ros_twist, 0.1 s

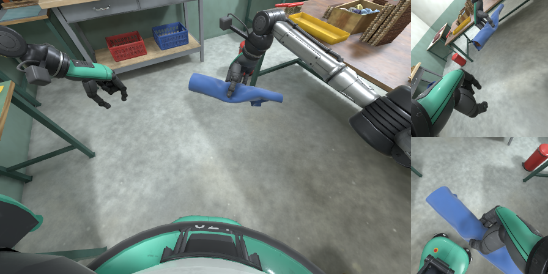R 551 -48 154, -52 23 -82, 85 13 -51, 23, tips 19 19 125, 21 61 127, 4 53 126, -12 53 121, -28 51 110. L 444 303 193, -1 0 -100, -70 72 0, 20, tips 15 -22 124, 16 -72 125, 6 -43 74, -10 -41 66, -21 -39 60. Base. Head 4 52. Camera 111 4 526, 55 4 -83, 6 -100 -1

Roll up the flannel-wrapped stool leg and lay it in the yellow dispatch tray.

right_twist: {linear: {x: 0.000, y: 0.000, z: 0.000}, angular: {x: 0.00, y: 0.00, z: 0.00}}
right_gripper: {position: 0.008}
right_thumb: {thumb_x: 0.000, thumb_y: 0.000, thumb_z: 0.000}
right_index: {index_x: 0.000, index_y: 0.000, index_z: 0.000}
right_middle: {middle_x: 0.000, middle_y: 0.000, middle_z: 0.000}
right_ring: {ring_x: 0.000, ring_y: 0.000, ring_z: 0.000}
right_little: {little_x: 0.000, little_y: 0.000, little_z: 0.000}
left_twist: {linear: {x: 0.000, y: 0.000, z: 0.000}, angular: {x: 0.00, y: 0.00, z: 0.00}}
left_gripper: {position: 0.020}
left_thumb: {thumb_x: 0.000, thumb_y: 0.000, thumb_z: 0.000}
left_index: {index_x: 0.000, index_y: 0.000, index_z: 0.000}
left_middle: {middle_x: 0.000, middle_y: 0.000, middle_z: 0.000}
left_ring: {ring_x: 0.000, ring_y: 0.000, ring_z: 0.000}
left_little: {little_x: 0.000, little_y: 0.000, little_z: 0.000}
cmd_vel: {linear: {x: 0.009, y: -0.001}, angular: {z: 0.00}}
head: {pan: 0.00, tilt: 0.00}
